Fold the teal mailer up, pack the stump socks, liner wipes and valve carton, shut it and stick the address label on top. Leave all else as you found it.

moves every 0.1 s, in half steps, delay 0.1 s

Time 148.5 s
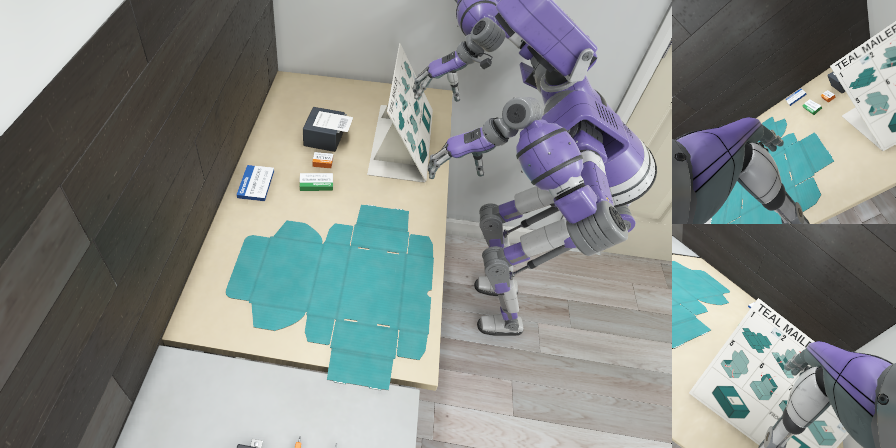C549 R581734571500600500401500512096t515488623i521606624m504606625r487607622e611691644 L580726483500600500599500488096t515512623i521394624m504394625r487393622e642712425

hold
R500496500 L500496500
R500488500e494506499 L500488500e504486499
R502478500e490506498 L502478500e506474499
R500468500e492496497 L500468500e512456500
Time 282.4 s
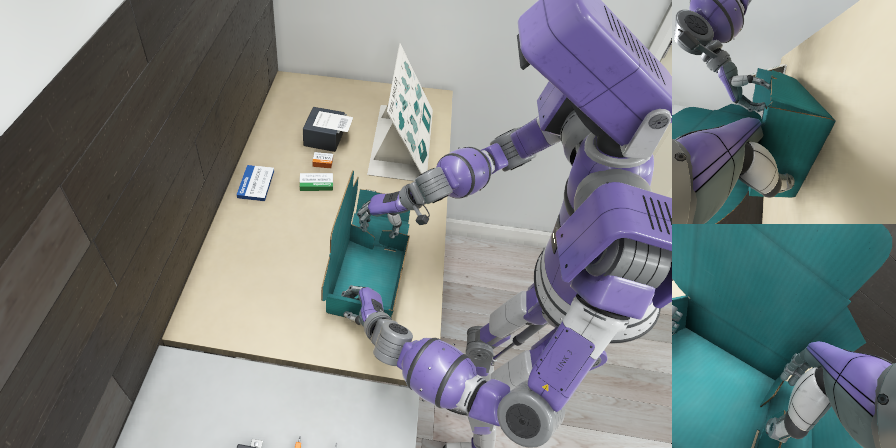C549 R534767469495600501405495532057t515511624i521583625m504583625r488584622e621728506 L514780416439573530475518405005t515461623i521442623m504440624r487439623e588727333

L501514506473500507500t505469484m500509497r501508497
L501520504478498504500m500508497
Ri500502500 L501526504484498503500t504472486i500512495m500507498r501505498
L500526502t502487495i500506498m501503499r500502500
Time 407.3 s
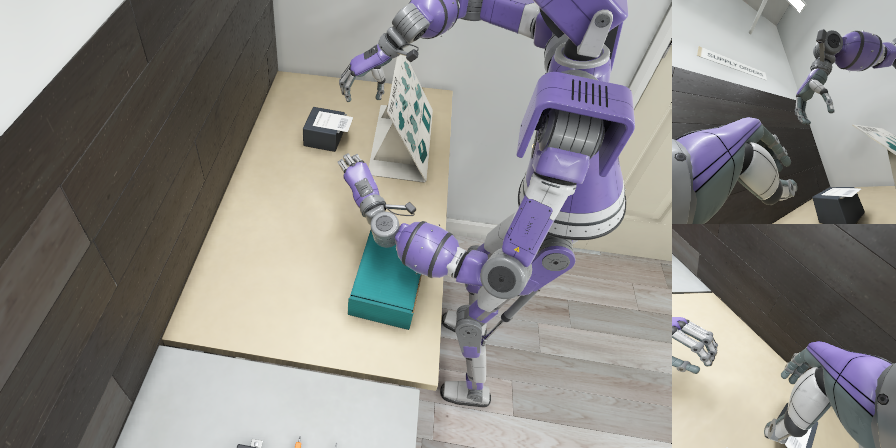C549 R524711545500600500400500498064t515508625i521587626m504587626r488587622e600674601 L518741507483545587542584465020t515471624i521436625m504436625r487434622e595732416

B516466486
B516468487
B515470488
B513472489
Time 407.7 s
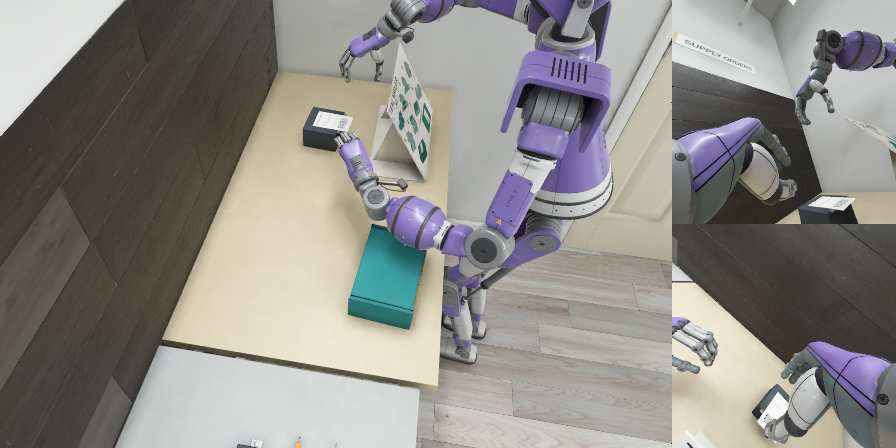C549 R525711566500600500400500502064t515508625i521587626m504587626r488587622e602674618 L517741527486546588541583463020t515471624i521436625m504436625r487434622e590732434

B512475490
B511478491
B509482493
B507485494
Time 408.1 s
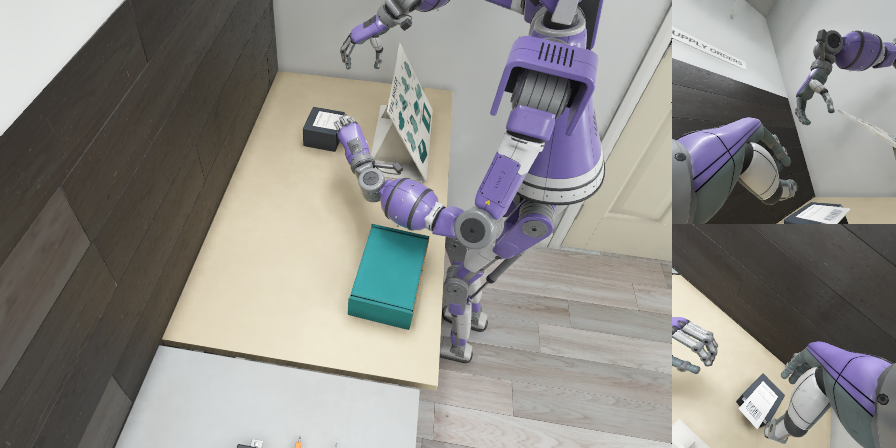C549 R525712580500600500400500505064t515508625i521587626m504587626r488587622e605674630 L517741542489546588540583462020t515471624i521436625m504436625r487434622e587732446

B505489495
B503494497
B501498499
hold
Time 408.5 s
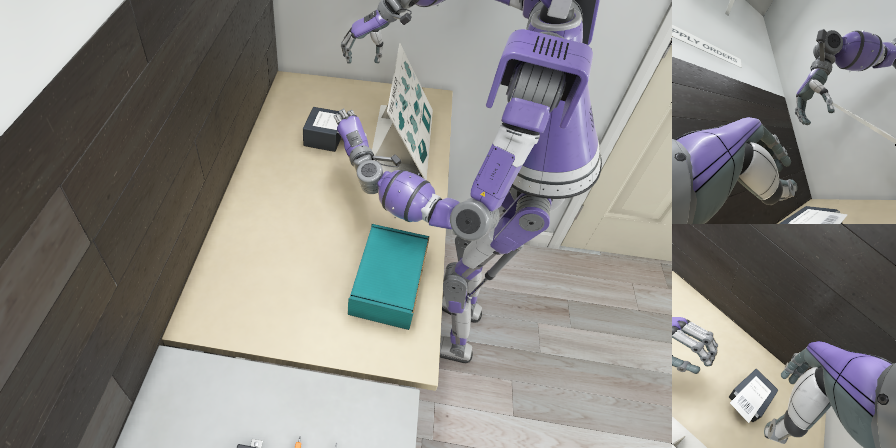C549 R526712584500600500400500506064t515508625i521587626m504587626r488587622e606674634 L517741546490546588540583462020t515471624i521436625m504436625r487434622e587732450

hold
L500500500
hold
hold
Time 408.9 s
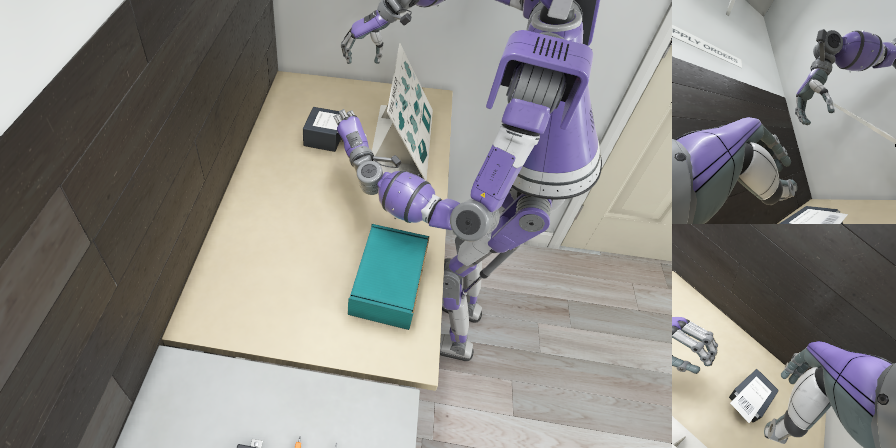C549 R526711584500600500400500506064t515508625i521587626m504587626r488587622e606674634 L517741546490545588540583462020t515471624i521436625m504436625r487434622e587732450

hold
L499526509t500503500i500497500m500497500r500498500
L498552520t500505500i500494500m500494500r500495500
L498560525500498500500i500495500
L498558525
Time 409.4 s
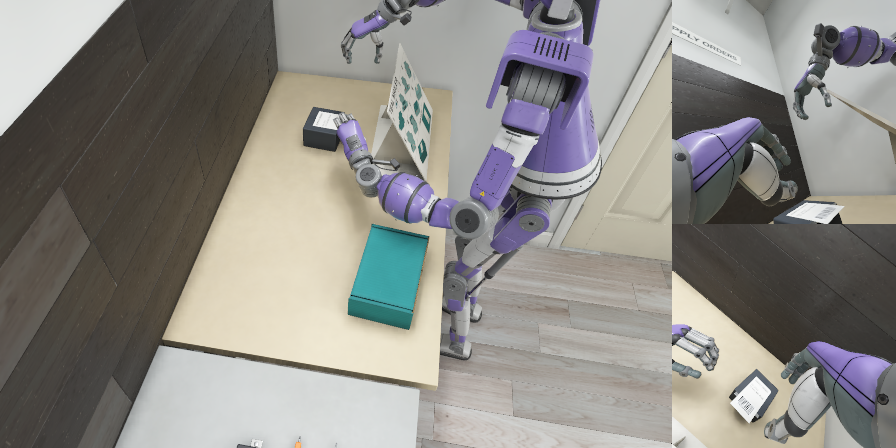C549 R526711584500600500400500506064t515508625i521587626m504587626r488587622e606674634 L517748549489545589540584462028t515475624i521431625m504432625r487431622e588735456

L498558525
L499556529
L499550539
L501542548498498501500
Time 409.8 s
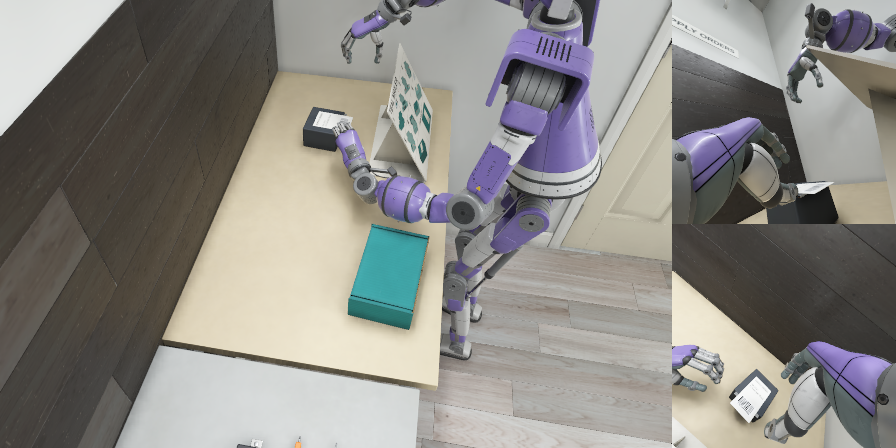C549 R526711584500600500400500506064t515508625i521587626m504587626r488587622e606674634 L516760555489545589540584462031t515476624i521430625m504430625r487430622e587737467

L501536552
L502532549
L503518532
hold
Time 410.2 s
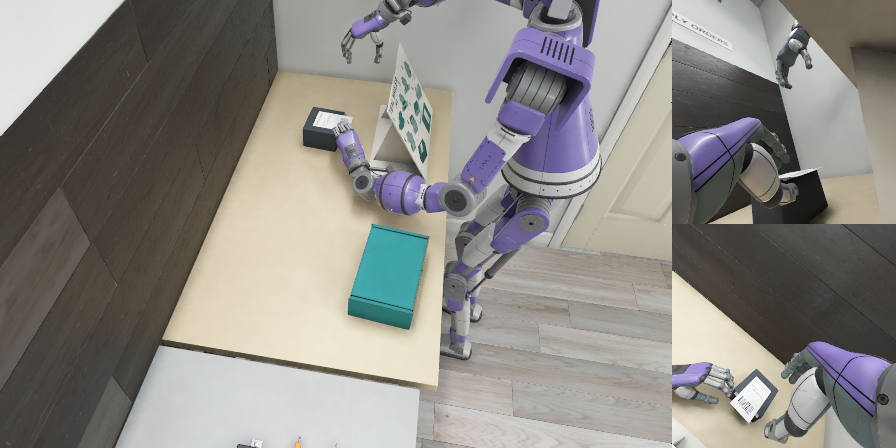C549 R526711584500600500400500506064t515508625i521587626m504587626r488587622e606674634 L517768566488545588540584462031t515476624i521430625m504430625r487430622e585738478

hold
L499500498
L499500503
L497500523
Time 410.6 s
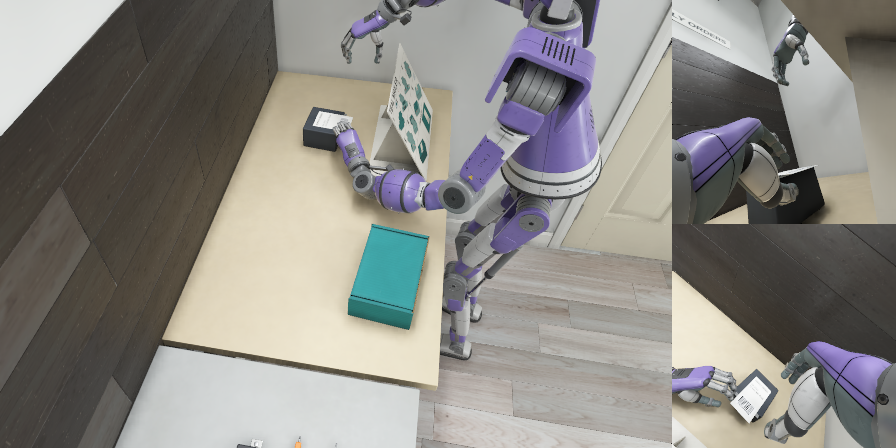C549 R526711584500600500400500506064t515508625i521587626m504587626r488587622e606674634 L517768566488546588540584462031t515476624i521430625m504430625r487430622e585738478

L493502544
L492502553
L494500553
L498500531500500500500
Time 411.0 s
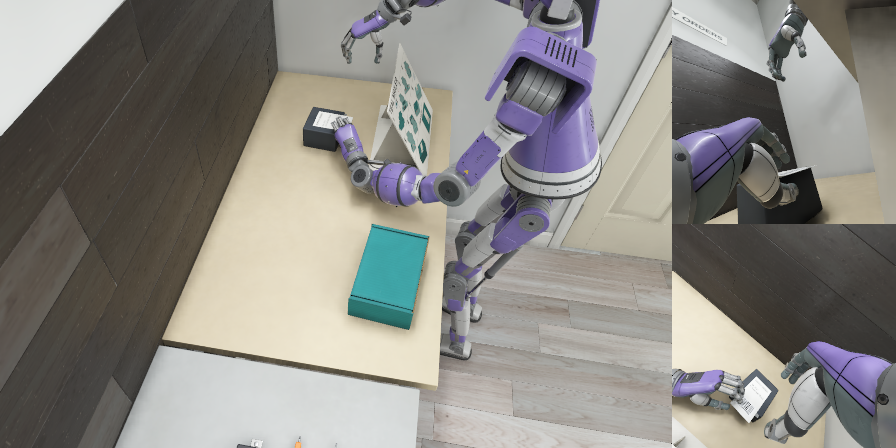C549 R526711584500600500400500506064t515508625i521587626m504587626r488587622e606674634 L515768575488546588540584462031t515476624i521430625m504430625r487430622e581736487

hold
hold
Lt500498500i500503500m500502500r500504500
L498500501t500496500i500505500m500504500r500506500
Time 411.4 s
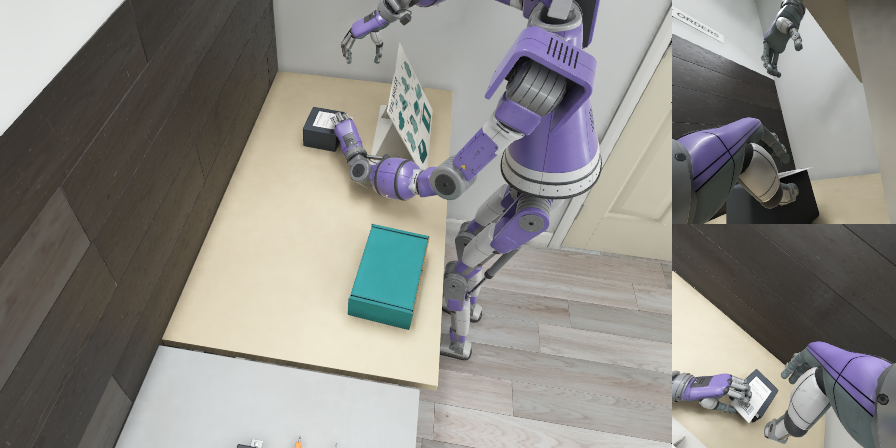C549 R526711584500600500400500506064t515508625i521587626m504587626r488587622e606674634 L515768578488545588540584462031t515476624i521430625m504430625r487430622e581736488

Li500505500r500506500
Lt500497500i500505500m500504500r500506499
Lt500497501i500505500m500504501r500506499
Li500505500m500504501r500506500
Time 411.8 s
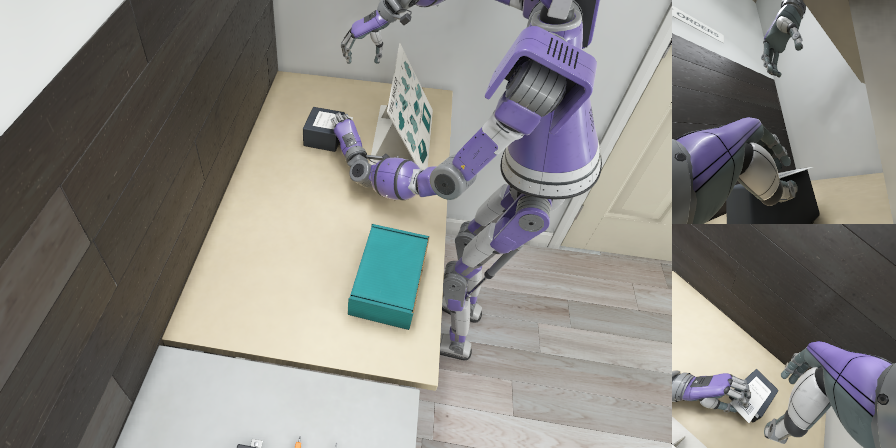C549 R526711584500600500400500506064t515508625i521587626m504587626r488587622e606674634 L515768578488545588540584462021t515472624i521436626m504435625r487437622e581736488

Lt500496500i500506500m500505500r501500500
Lt500494500i500506500m500506500
Lt500494500i500506500m500506500
Lt500495500i500506500m500505500
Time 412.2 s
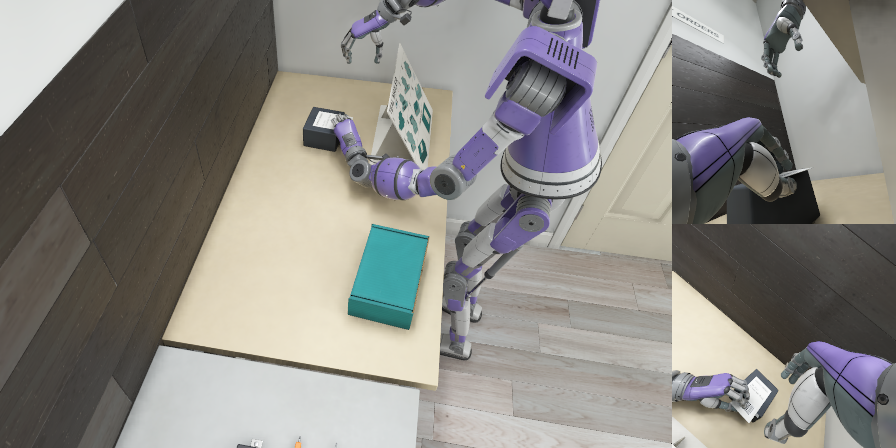C549 R526712584500600500400500506064t515508625i521587626m504587626r488587622e606674634 L515768578488546588540584462009t515467625i521444626m504441626r488438622e581736488

Lt499494500i500505500m500501500
Lt500498499i500502499m500502499
Lt500493497i500504498m500504498r500501500
Lt501488495i500507496m500506497r500502499
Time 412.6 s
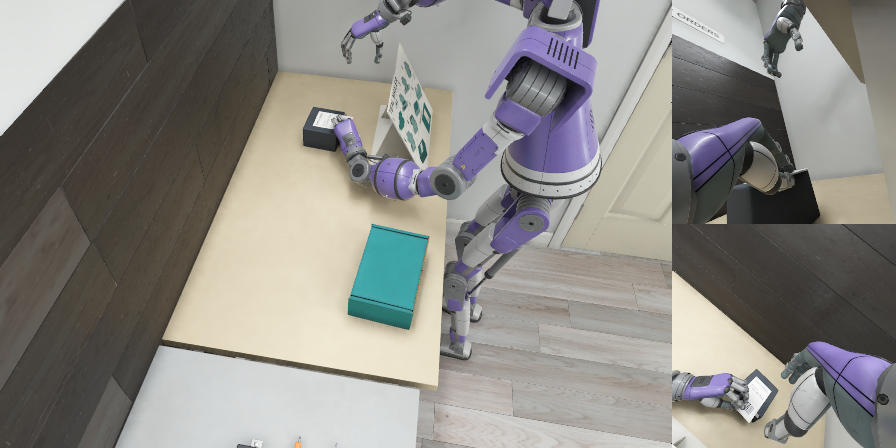C549 R526711584500600500400500506064t515508625i521587626m504587626r488587622e606674634 L515768578488545588540584462002t515463625i521449626m504442626r488438622e581736488

Lt502483494i500506497m500507497r500503499
Li499507496m500507497
Lt502486495i498510496m500508497
hold
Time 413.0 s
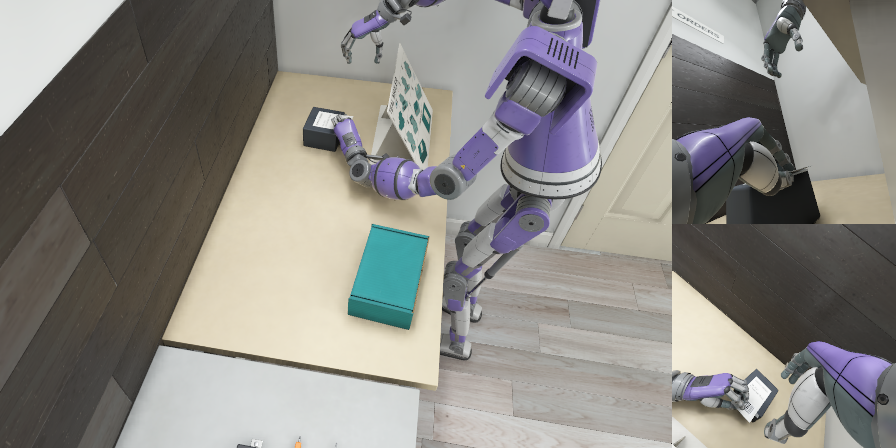C549 R526711584500600500400500506064t515508625i521587626m504587626r488587622e606674634 L515768578488545588539584463000t515459623i521448626m504442626r488440621e581736488

Lt502488495i499512495
L502502499
L505496496
L510488493500500500500
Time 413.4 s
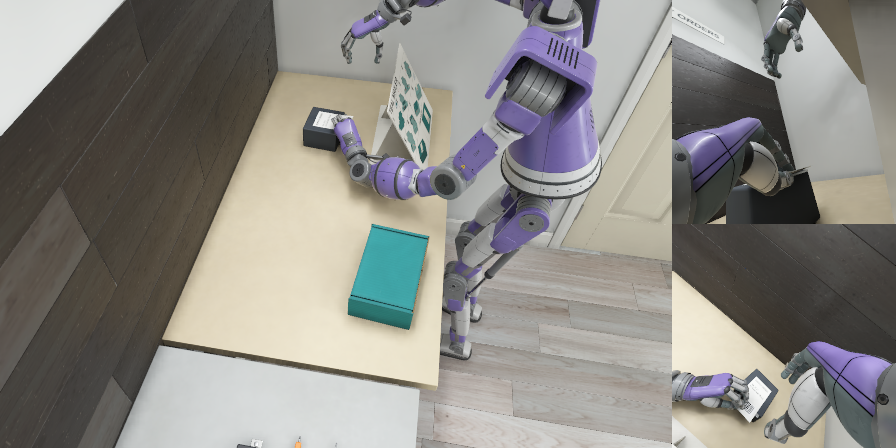C549 R526712584500600500400500506064t515508625i521587626m504587626r488587622e606674634 L515768578488545588539584463000t515460623i520448625m504444626r488440621e581736487

L521478489504500509500
L524470485508498518500
L517462488511498526500t501491497i500509497m501503499e530510500
L509460492513498529500t501493498i500508497m500502499e519504509
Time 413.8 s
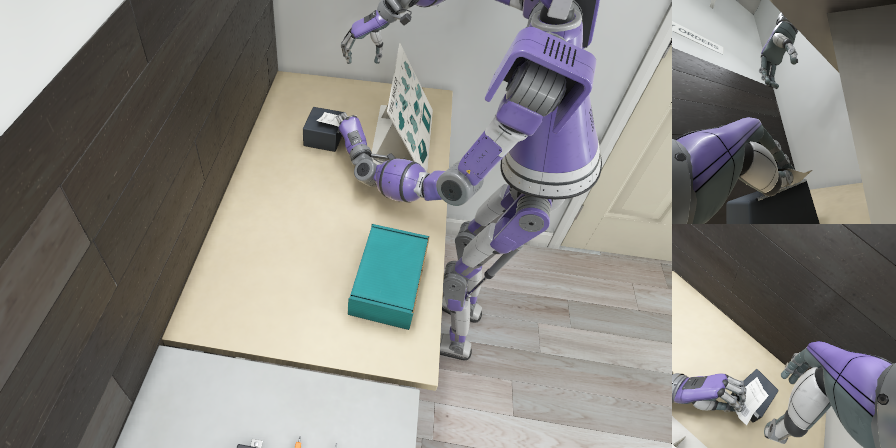C549 R526711584500600500400500505064t515508625i521587626m504587626r488587622e606674634 L519762576483540590532589466000t515459623i520449625m504446625r488441621e587738484

L500464489511498526500i500507497e507500506
L492470486511500519500m500502499e496498502
L495484489507500510500
hold
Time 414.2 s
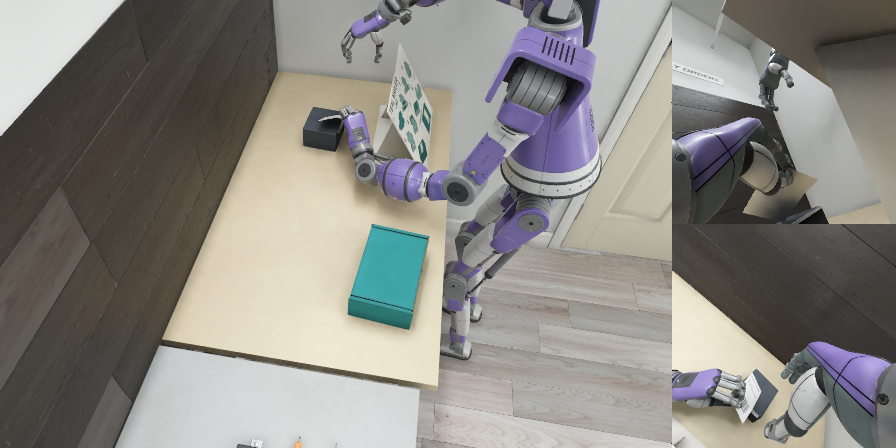C549 R526712584500600500400500506064t515508625i521587626m504587626r488587622e606674634 L518755573476530593516595474000t515459623i521449625m504446625r488441621e588739485

hold
hold
hold
hold
L486484473504500498500
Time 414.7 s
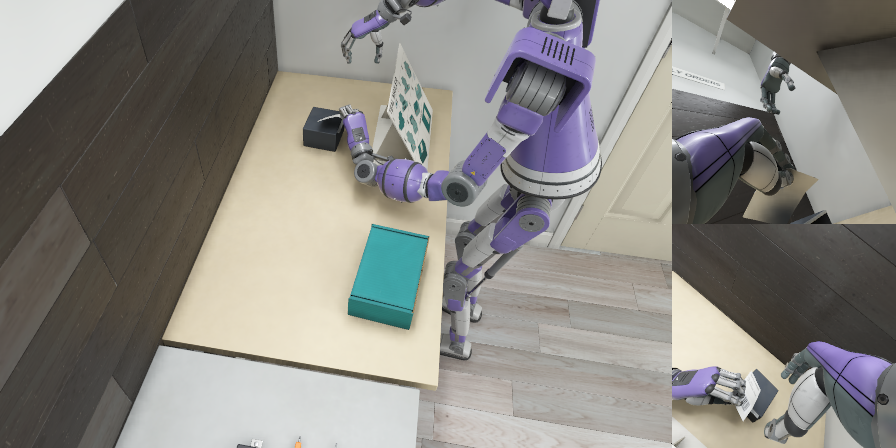C549 R526711584500600500400500506064t515508625i521587626m504587626r488587622e606674634 L518754573476529593516595474000t515459623i521449625m504446625r488441621e588739485

L475466446507498495500
L474456435508498494500e495498443
L483452435508498494500e498498440
L491448439510498493500
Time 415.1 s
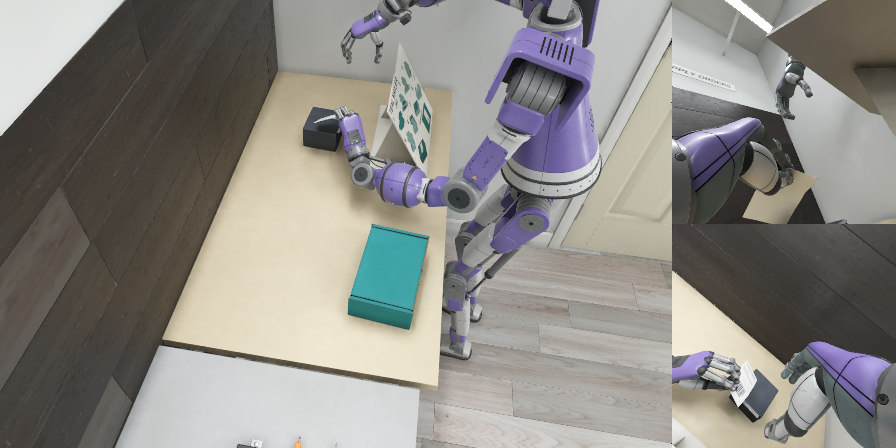C549 R526711584500600500400500506064t515508625i521587626m504587626r488587622e606673634 L514746562476525594519596479000t515459623i521449625m504446625r488441621e587738474

L498446440510498493500i499508496
L501444441508496494500t501490497i499509496
L501450445508496494500t501493498i499508497m500501499
L498468466
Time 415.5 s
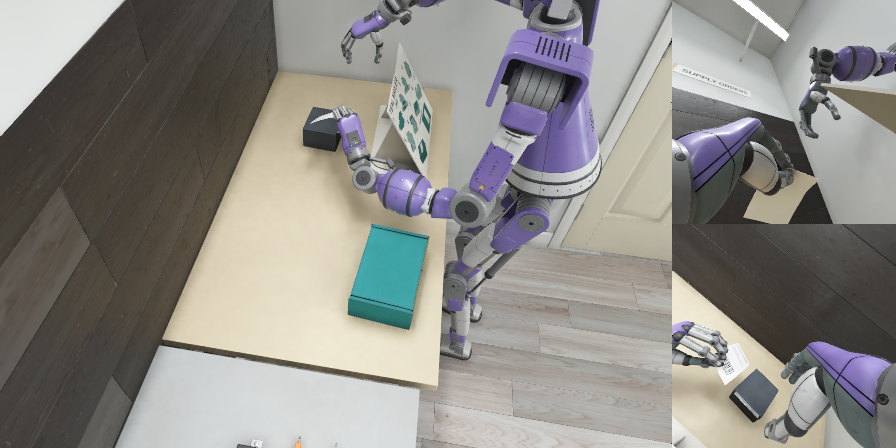C549 R526711584500600500400500506064t515508625i521587626m504587626r488587622e606674634 L513734549475521594524596485000t515459623i521449625m504446625r488441621e591738463

Lm500502499
L500498500503500501500
hold
hold
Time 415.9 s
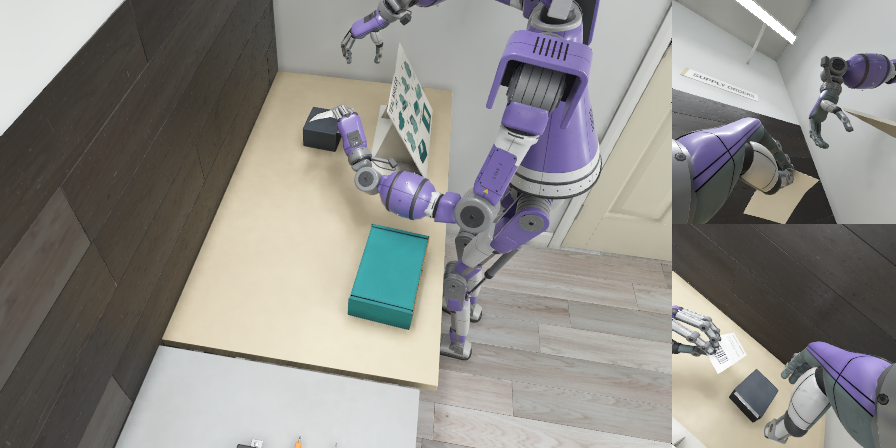C549 R526712584500600500400500506064t515508625i521587626m504587626r488587622e606674634 L513731546474519595525596488000t515459624i521449625m504446625r488441621e592738462

hold
hold
B500501500
B498503501
B496507501
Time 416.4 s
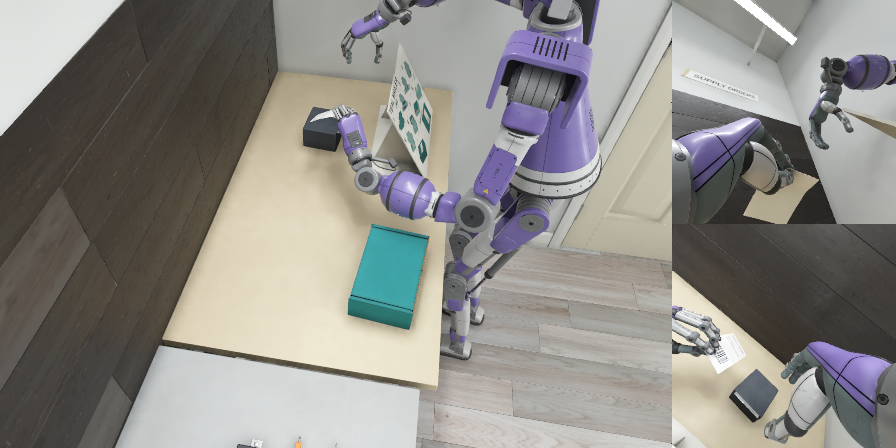C549 R526711584500600500400500506064t515508625i521587626m504587626r488587622e606673633 L513731546474518595525596488000t515459624i521449625m504446625r488441621e592738462

B495510502
B493514503
B491517504
B490520504
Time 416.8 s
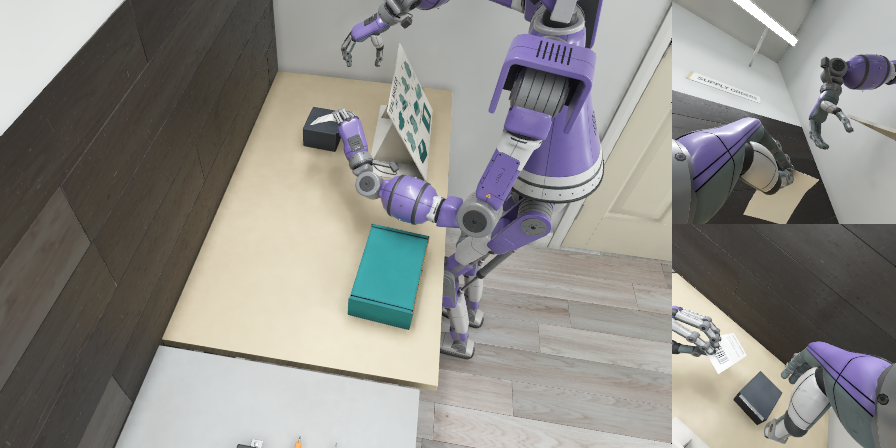C549 R526712577500600500400500505064t515508625i521587626m504587626r488587622e605674626 L513731540474519595525596488000t515459624i521449625m504446625r488441621e593738455

B489523504
B487526505
B485529506
B484531506
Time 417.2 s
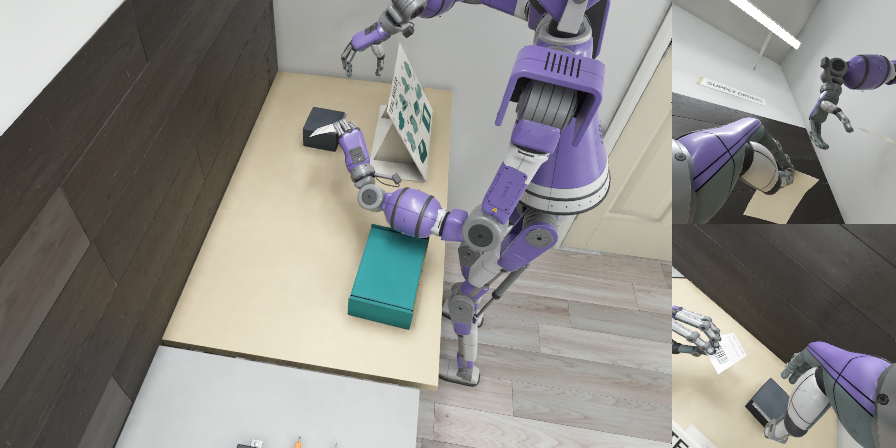C549 R526712564500600500400500503064t515508625i521587626m504587626r488587622e604674613 L514732526472519594525596488000t515459624i521449625m504446625r488441621e595738441

B484532506
B482534507
B482535507
B481537507
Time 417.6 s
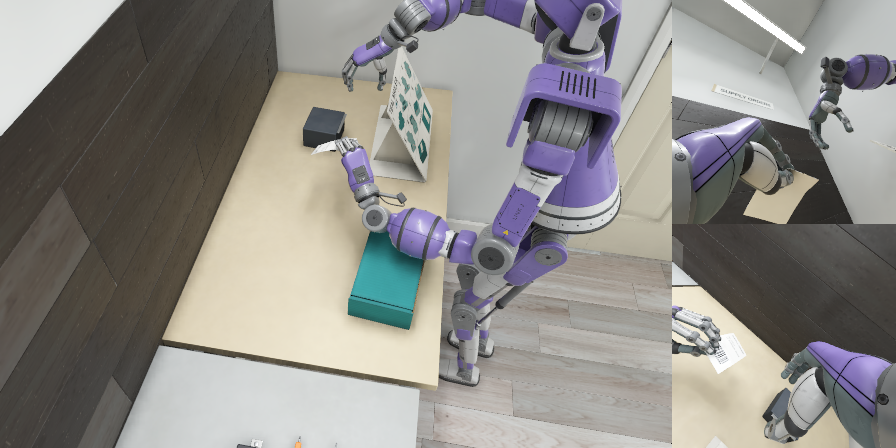C549 R526712546500600500400500501064t515508625i521587626m504587626r488587622e604674596 L515732507470519594525596489000t515459624i521449625m504446625r488441621e598738424

B481538507
B480538508
B480538508
B481538508
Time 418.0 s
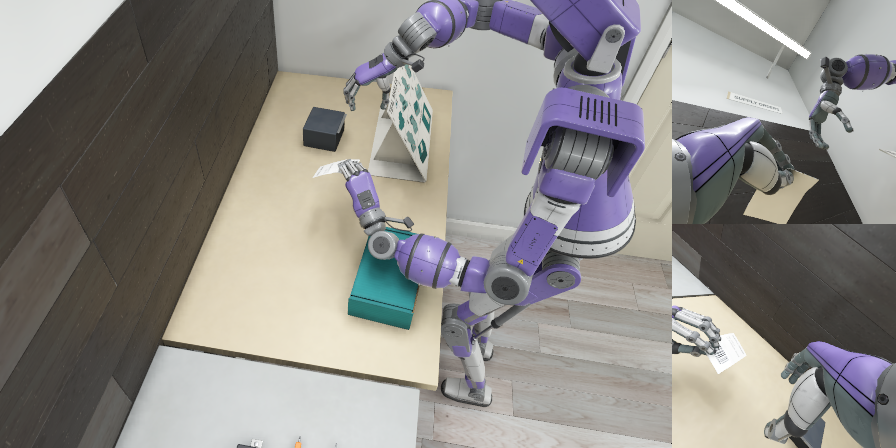C549 R527711524500600500400500499064t515508625i521587626m504587626r488587622e603674577 L517731486468518593526596490000t515459624i521449625m504446625r488441621e601738405

L500500500t502493497i499509496m500501500 B481538507
B481537507
B481537507
B482535507
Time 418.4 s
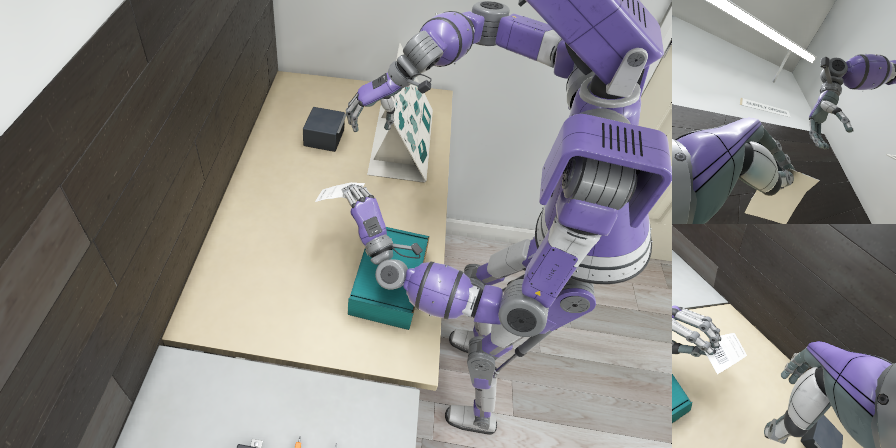C549 R528711503500600500400500497064t515508625i521587626m504587626r488587622e604674558 L519732465466518592526596490000t515460623i521450625m504446625r488441621e605738386

B483533507
B484531506
B486528505
B487526505
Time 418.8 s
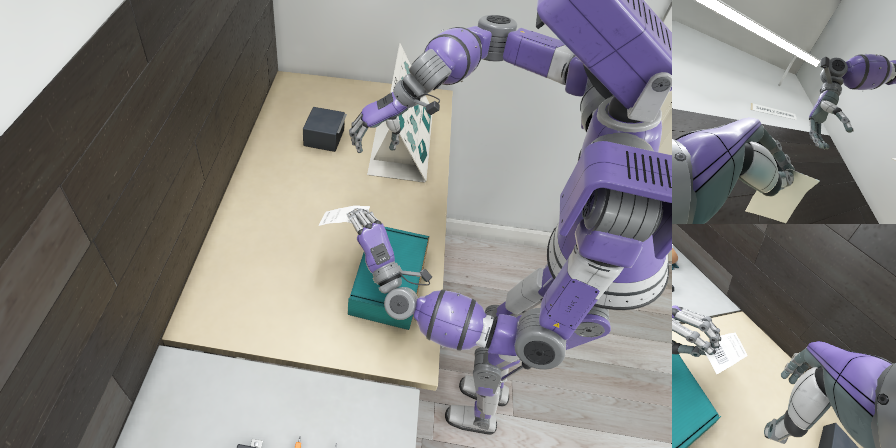C549 R530711485500600500400500495064t515508625i521587626m504587626r488587622e604674542 L521731446464518592526596491000t515460623i521450625m504446625r488441621e609738370

B488524505
B489521504
B491517503
B493514503
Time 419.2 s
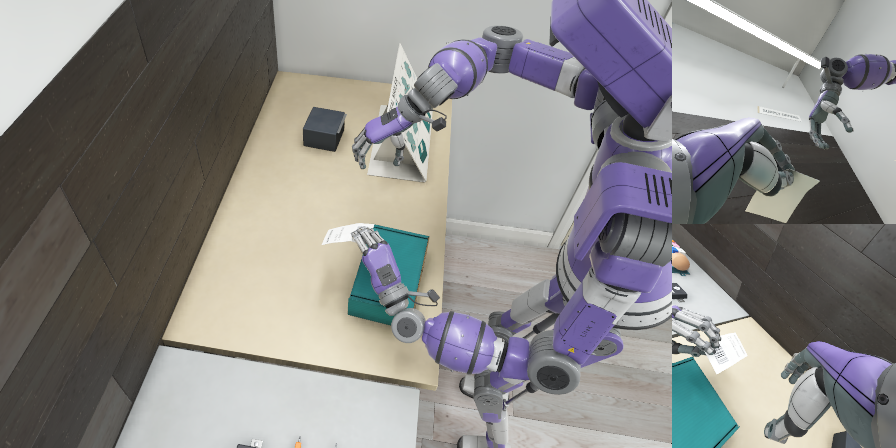C549 R531711473500600501400500494064t515508625i521587626m504587626r488587622e605674531 L523731433463518591526596491000t515460623i521450625m504446625r488441621e612738359

B495511503
B496507502
B498504501
hold
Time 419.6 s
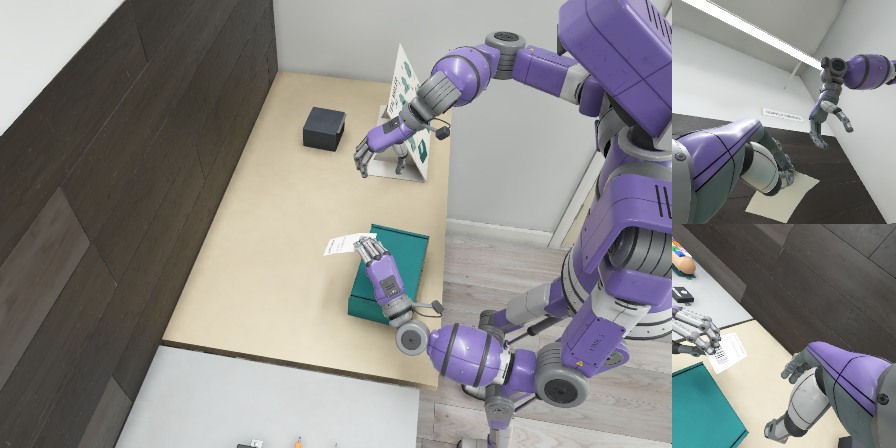C549 R532711467500600501400500493064t515508625i521587626m504587626r488587622e605674527 L524732428462518591526596491000t515460623i521450625m504446625r488441621e613738355

hold
hold
hold
hold
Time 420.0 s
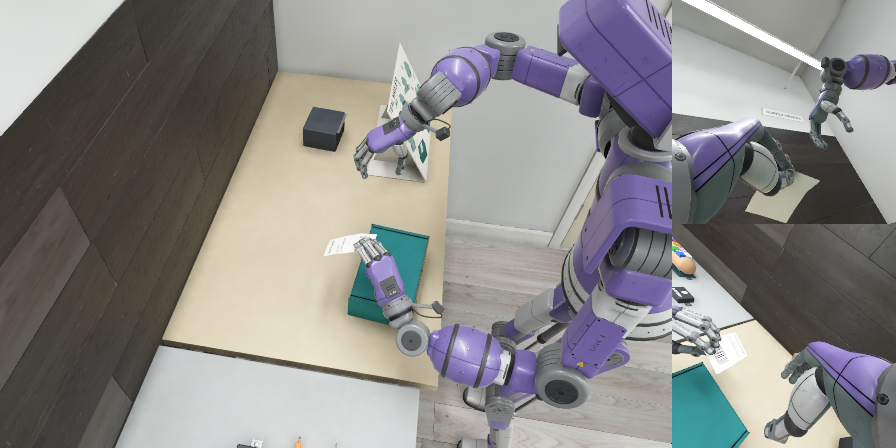C549 R532712468500600500400500493064t515508625i521587626m504587626r488587622e605674527 L524732428462519591526596491000t515460623i521450625m504446625r488441621e613738355

R508526500501490498500 L512506505503500495500
R515552502503478495500 L522512510507500488500
R516556506503470495500 L524514512508500485500
R513546509503466495500 L526514511508500485500
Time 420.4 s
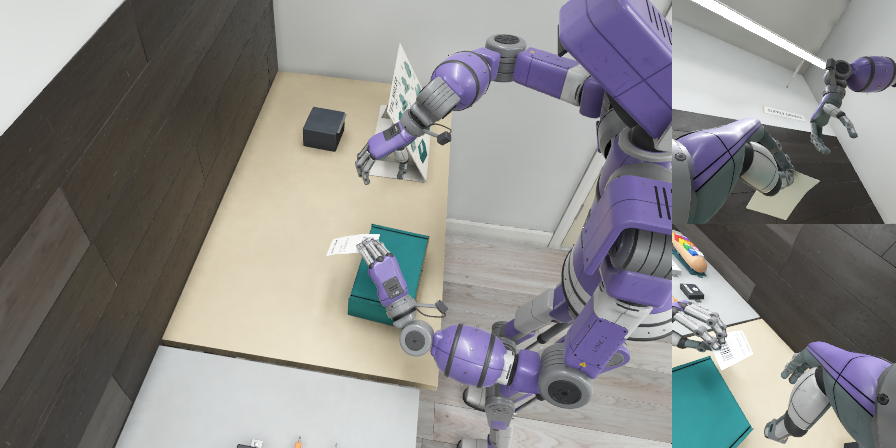C549 R534718468502600502402503482064t515508625i521587626m504587626r488587622e607677528 L527733430464518591532595494000t515460623i521450625m504446625r488441621e617739356

R510544507505464495500 L526516511508500485500
R510542506505464495500 L524514512509500487500
R510542506504464493500 L524514512507500488500
R508542506504464493500 L524514512506500486500
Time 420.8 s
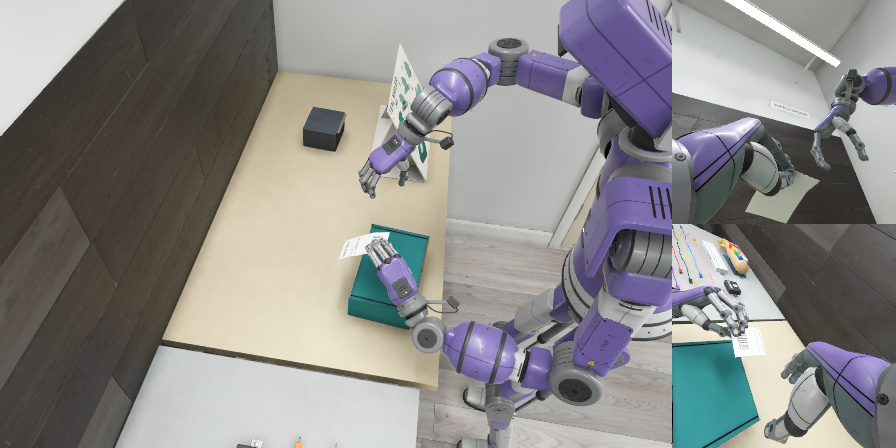C549 R537728469506600506411508456064t515508625i521587626m504587626r488587622e609680529 L533736432465516592542591500000t515460623i521450625m504446625r488441621e623740358

R507542504504464493500 L524514512508500485500
R507542504505464495500 L524514512508500485500
R505544505505462495500 L526516511508500485500e522500496
R505544505504462493500 L526516511507500488500
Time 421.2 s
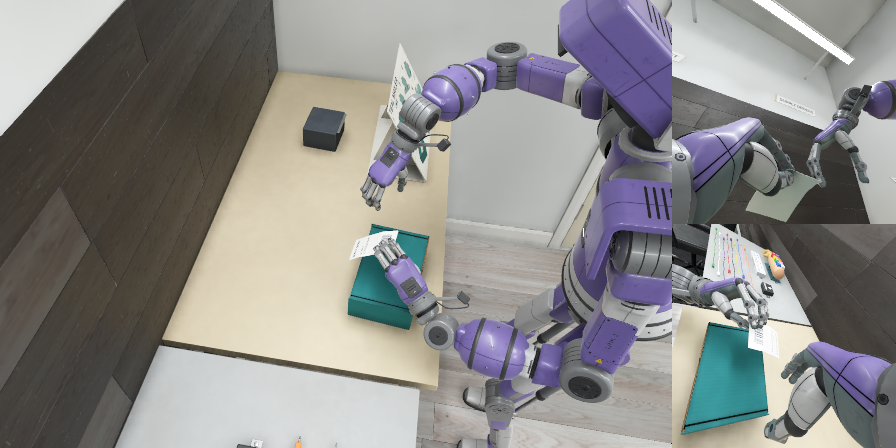C549 R538737471508599512427514434064t515508625i521587626m504587626r488587622e609683528 L538739435467514593552585505000t515460623i521450625m504446625r488441621e629740358

R505542503502464493500e488508487 L524516510507500488500
R504544501503464495500 L524512510507502488500
R509550502505468495500 L514508506504502491500
R512554499505474495500 L505504503
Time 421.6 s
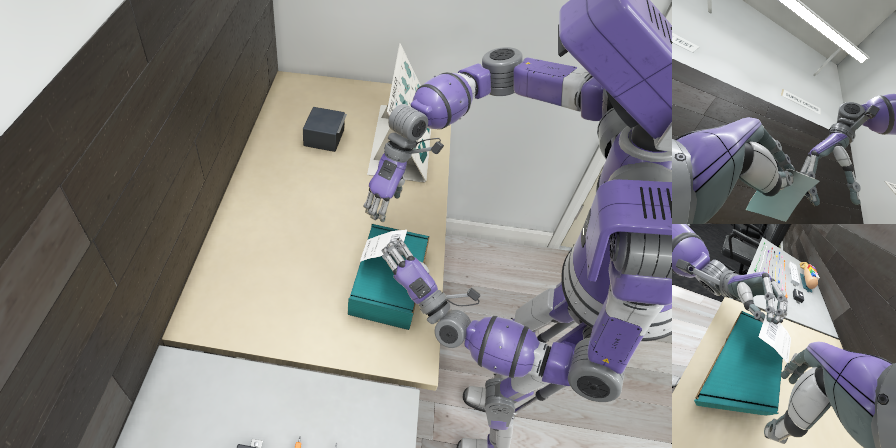C549 R540747471509598516448519417064t515508625i521587626m504587626r488587622e606686525 L543742437469513594560580509000t515460623i521450625m504446625r488441621e633740359

R506534498501486498500
R502512499
hold
hold
